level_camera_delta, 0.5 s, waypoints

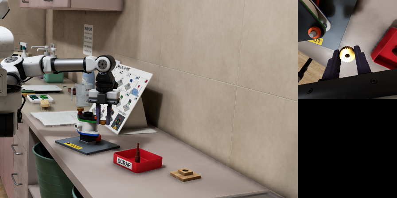R -152 392 1638, 1 100 0, 99 -1 -15, 28. Base. Camera 1434, 1 18 98, 100 -6 0

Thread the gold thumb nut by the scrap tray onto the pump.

R470438556500500500472 B500500500
